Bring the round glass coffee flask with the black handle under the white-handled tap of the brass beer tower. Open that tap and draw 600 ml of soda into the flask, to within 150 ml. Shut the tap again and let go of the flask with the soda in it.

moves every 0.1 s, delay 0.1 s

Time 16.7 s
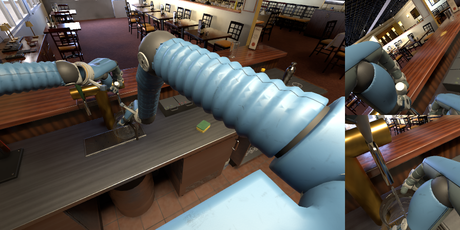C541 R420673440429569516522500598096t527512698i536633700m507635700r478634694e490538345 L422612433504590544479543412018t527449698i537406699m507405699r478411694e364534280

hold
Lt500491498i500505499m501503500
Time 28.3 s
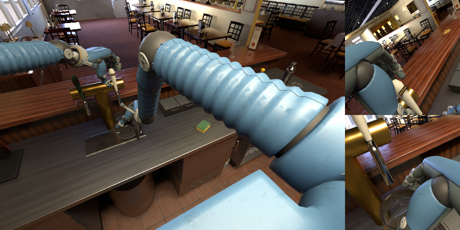C541 R419674440429569516522500598141t526491698i537658700m507658700r478659694e491538345 L413606449508593536480537409089t526482698i537368700m507368700r478368694e379533290

R503495498 L502481493
R507491496 L501475492
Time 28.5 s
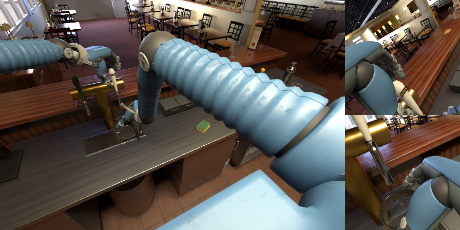C541 R420674440429569515522500598140t526491698i537658700m507658700r478659694e491538345 L413604449507593536480536409089t526482698i537368700m507368700r478368694e378530289

R513484495 L501466490
R519479494e509486505 L500459487
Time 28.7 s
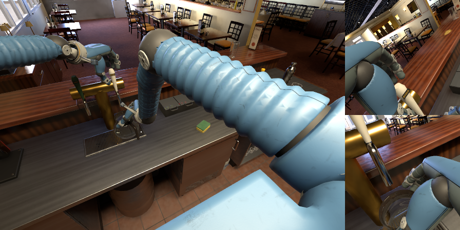C541 R421672439429569516522500598140t526491698i537658700m507658700r478659694e491537345 L413601448507593536480537409089t526482698i537368700m507368700r478368694e378529288

R526473492e512479506 L499456481
R531469488e515472506 L497456475
